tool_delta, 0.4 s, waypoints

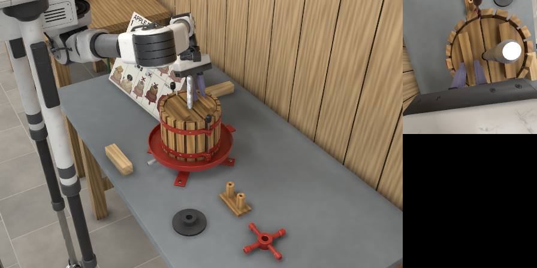R -6 824 1269, 21 92 -34, -85 0 -52, 19. Base. Camera 1048, 0 61 79, 100 0 0

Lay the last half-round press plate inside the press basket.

R499500502500500500481 B500500500
